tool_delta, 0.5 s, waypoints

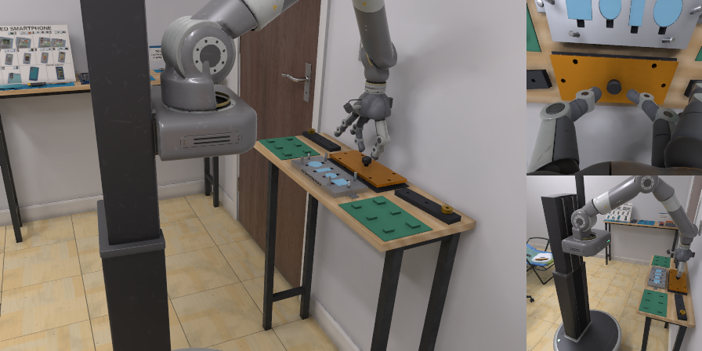R 333 498 1352, 1 100 1, -42 0 91, 43, tips 0 -34 176, 30 125 157, 0 32 178, -30 124 157. Base. Camera 1427, 1 40 91, 100 -3 0

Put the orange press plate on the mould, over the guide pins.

R502501526500500500473t500516496i500494505m500477494r500494505
